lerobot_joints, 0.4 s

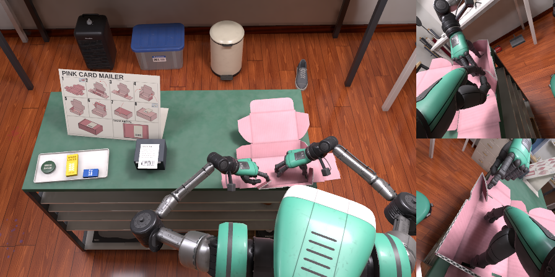R joints 67 33 -68 85 94 -67 -53, 493 -30 856, 1 1 -100, -8 100 1, 89, tips 15 -5 124, 24 99 126, 6 99 125, -10 40 66, -21 39 60. L joints 42 62 -46 115 92 -57 -34, 425 135 887, -1 -13 -99, -33 94 -12, 0, tips 33 -78 95, 28 -112 118, 5 -40 64, -10 -37 59, -22 -37 55. Torso joints 252. Base. Camera -267 216 2237, 55 6 -83, 8 -100 -2
{"right_j1.pos": 66.6, "right_j2.pos": 32.6, "right_j3.pos": -68.1, "right_j4.pos": 85.0, "right_j5.pos": 93.7, "right_j6.pos": -67.5, "right_j7.pos": -53.0, "right_grip.pos": 92, "right_thumb_x.pos": 14.8, "right_thumb_y.pos": -5.0, "right_thumb_z.pos": 124.4, "right_index_x.pos": 24.0, "right_index_y.pos": 98.8, "right_index_z.pos": 125.7, "right_middle_x.pos": 6.3, "right_middle_y.pos": 98.6, "right_middle_z.pos": 124.9, "right_ring_x.pos": -9.7, "right_ring_y.pos": 40.4, "right_ring_z.pos": 66.4, "right_little_x.pos": -20.8, "right_little_y.pos": 38.7, "right_little_z.pos": 59.7, "left_j1.pos": 42.3, "left_j2.pos": 62.1, "left_j3.pos": -45.9, "left_j4.pos": 115.5, "left_j5.pos": 92.3, "left_j6.pos": -56.6, "left_j7.pos": -33.7, "left_grip.pos": 0, "left_thumb_x.pos": 33.1, "left_thumb_y.pos": -77.6, "left_thumb_z.pos": 94.9, "left_index_x.pos": 28.3, "left_index_y.pos": -112.1, "left_index_z.pos": 117.6, "left_middle_x.pos": 5.3, "left_middle_y.pos": -39.8, "left_middle_z.pos": 64.0, "left_ring_x.pos": -10.0, "left_ring_y.pos": -37.2, "left_ring_z.pos": 58.9, "left_little_x.pos": -22.0, "left_little_y.pos": -37.4, "left_little_z.pos": 54.8, "t1.pos": 252.3, "forward.pos": 0.0, "left.pos": 0.0, "turn_left.pos": 0.0}

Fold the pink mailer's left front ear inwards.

{"right_j1.pos": 67.1, "right_j2.pos": 31.0, "right_j3.pos": -69.7, "right_j4.pos": 83.1, "right_j5.pos": 92.0, "right_j6.pos": -68.1, "right_j7.pos": -51.9, "right_grip.pos": 98, "right_thumb_x.pos": 14.3, "right_thumb_y.pos": -5.0, "right_thumb_z.pos": 124.4, "right_index_x.pos": 24.0, "right_index_y.pos": 98.7, "right_index_z.pos": 125.8, "right_middle_x.pos": 3.3, "right_middle_y.pos": 109.9, "right_middle_z.pos": 125.7, "right_ring_x.pos": -9.7, "right_ring_y.pos": 40.6, "right_ring_z.pos": 66.3, "right_little_x.pos": -20.5, "right_little_y.pos": 38.7, "right_little_z.pos": 59.7, "left_j1.pos": 42.1, "left_j2.pos": 62.7, "left_j3.pos": -45.1, "left_j4.pos": 114.1, "left_j5.pos": 94.0, "left_j6.pos": -57.2, "left_j7.pos": -35.4, "left_grip.pos": 0, "left_thumb_x.pos": 33.1, "left_thumb_y.pos": -78.2, "left_thumb_z.pos": 94.4, "left_index_x.pos": 29.5, "left_index_y.pos": -112.2, "left_index_z.pos": 119.1, "left_middle_x.pos": 5.2, "left_middle_y.pos": -39.9, "left_middle_z.pos": 63.9, "left_ring_x.pos": -10.2, "left_ring_y.pos": -37.3, "left_ring_z.pos": 58.7, "left_little_x.pos": -21.8, "left_little_y.pos": -37.6, "left_little_z.pos": 54.5, "t1.pos": 251.7, "forward.pos": 0.0, "left.pos": 0.0, "turn_left.pos": 0.0}
